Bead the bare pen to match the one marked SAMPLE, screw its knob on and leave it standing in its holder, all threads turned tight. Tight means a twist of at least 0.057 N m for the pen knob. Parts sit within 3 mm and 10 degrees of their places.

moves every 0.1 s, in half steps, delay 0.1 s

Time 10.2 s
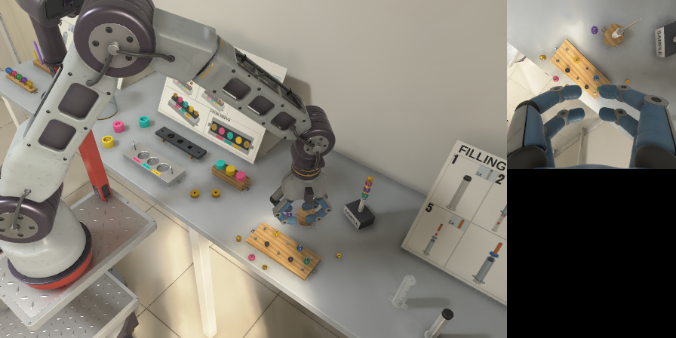C544 R525689401500600500600500499023t518480630i518519630m482519630r482481630e453571393

R515588451500572500500
R515578461500558500500
R512560470499542498500
R508538481499524498500
R504522489
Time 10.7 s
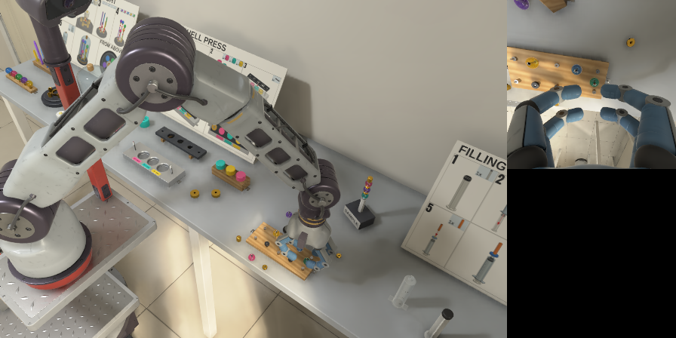C544 R529708391499600500587501450024t518480631i518520630m482520630r482480630e463579389

R502510496
R502504499
hold
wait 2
R500510503500502500500
R496522505502506499500
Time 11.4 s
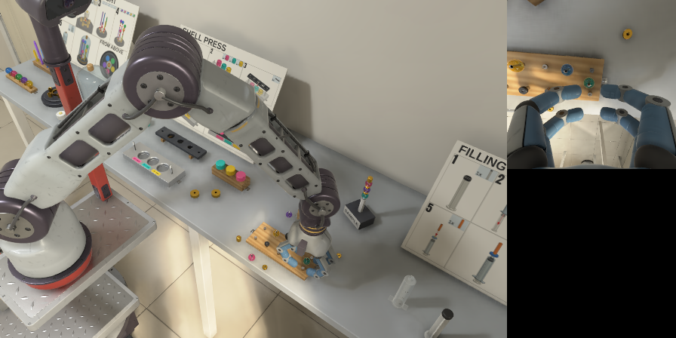C544 R530711389500600500585500447024t518480631i518520630m482520630r482480630e465581388

R496528505
R497526502500504500500
R498522501
R498514501
R498508501
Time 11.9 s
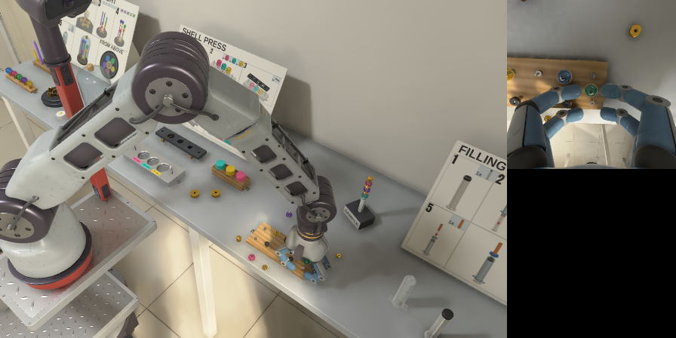C544 R529717390500600500583500444024t518480631i518520630m482520630r482480630e467584389

R500504500
hold
Rr500500501
Rm500500501
hold
Rt500502501i500499501m500499501r500501501
Rt500505500i500496500m500496500r500504500
Rt500507496i500490495m500489495r500511495
Rt500514492i500479488m500479488r500521488
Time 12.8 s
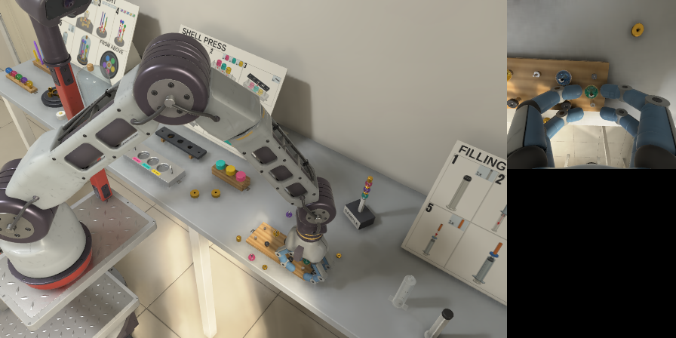C544 R529718390500600500583500444019t518483631i518518630m482518630r482482630e467584389

Rt500516490i500476484m500476484r500524484
R500494500500502500500t500511495i500485492m500488493r500512493
R500486500500504500500t500508497i500490496m500497500r500504500
R499474498500506500500t500504499i500496500m500502503r500498503
R498464501500510500500t500502499i500498501m500504504r500496504
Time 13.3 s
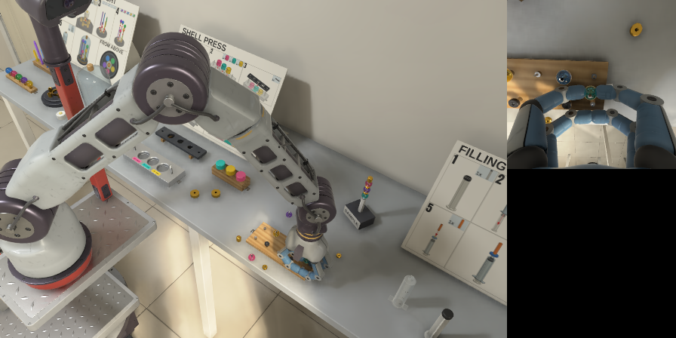C544 R529717390500600500582500442012t518486630i518513628m482506625r482494625e466583389

R499450518500514500500i500498500m500505504r500495503
R499438538500516500500t500501499i500498499m500505502r500495502
R503428556500518500500i500499500m500504502r500496502
R504428568500518500500t500500499m500503501r500497501
R504430573500518500500i500499500m500503501r500497501
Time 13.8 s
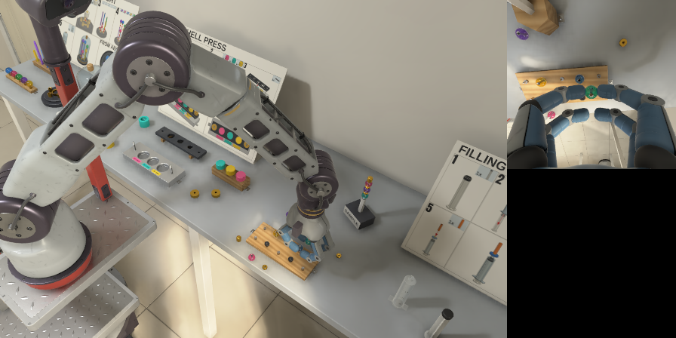C544 R529701399500600500573500431014t518485630i518515630m482512629r482488629e458575394

R503430576501518502500t500500501
R504432578501516502500i500500499
R504438578500514500500
R504448568500512500500
R504460555501510502500t500500499
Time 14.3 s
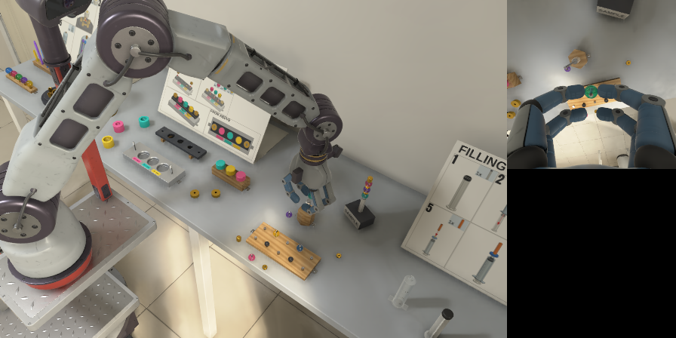C544 R530684418500600500562500422016t518484631i518516630m482514630r482485630e452571401

R504476535
R500488520500502500500
R501496507t500501500
R501500504i500498500m500499500r500501500
Rt500502500
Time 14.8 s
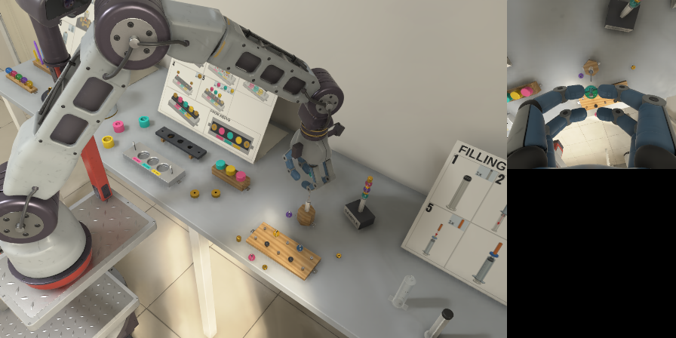C544 R530678426500600500559500419016t518484630i518516630m482514630r482485630e451571405

hold
hold
R501508502
R503516500
R503522500i500499500m500501501r500499501
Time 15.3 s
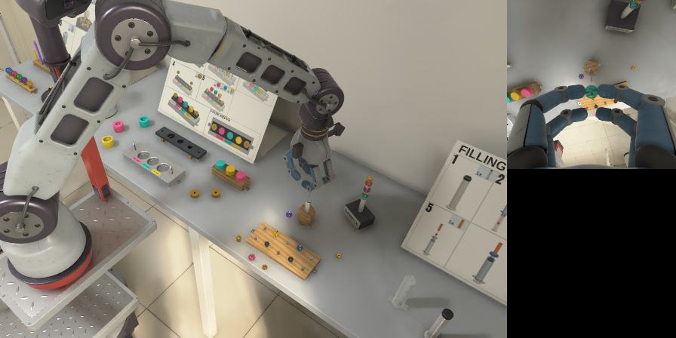C544 R531680427500600500559500419015t518485631i518516630m482514630r482486630e452571405

R500520500
R500516500
R500512500t500500499
R500512500
R500510500
